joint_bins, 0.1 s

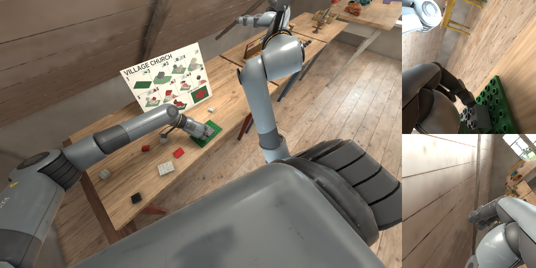R joints 5 24 11 141 -19 -67 112, 511 -403 460, 99 11 -6, 11 -98 14, 96, tips 17 -13 122, 29 106 123, 6 107 125, -18 107 121. L joints 61 21 -74 86 111 -48 -103, 436 -194 32, 18 -51 -84, 84 52 -14, 16, tips 16 -21 124, 25 -61 125, 6 -45 64, -14 -43 57. Torso joints 602. Camera 113 -30 603, 49 -23 -84, -43 -90 0

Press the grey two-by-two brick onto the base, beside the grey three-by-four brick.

128 128 128 128 128 128 128 255 128 128 128 128 128 128 128 128 128 128 128 128 127 127 128 126 128 128 127 2 128 128 128 128 128 128 128 128 128 128 128 128 128
